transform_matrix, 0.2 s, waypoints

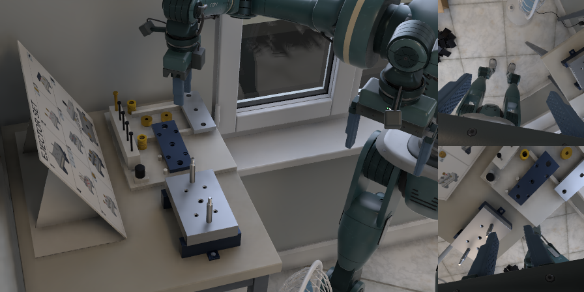R 279 -507 249, 0 1 -100, -96 -28 -1, 38. L 385 -35 389, 0 0 -100, 0 -100 0, 110. Base. Camera 1318 185 1171, -66 -38 -65, -53 85 4
right matrix: 0.275 -0.961 0.002 0.279 -0.961 -0.275 0.011 -0.507 -0.010 -0.005 -1.000 0.249; gripper: 0.038
left matrix: 1.000 0.000 0.000 0.385 0.000 -1.000 0.000 -0.035 0.000 0.000 -1.000 0.389; gripper: 0.110
base: 0.000 0.000 0.000

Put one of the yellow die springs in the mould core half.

right matrix: -0.157 -0.988 0.007 0.274 -0.988 0.157 0.009 -0.531 -0.010 -0.005 -1.000 0.232
left matrix: 1.000 0.000 0.000 0.386 0.000 -1.000 0.000 -0.035 0.000 0.000 -1.000 0.389
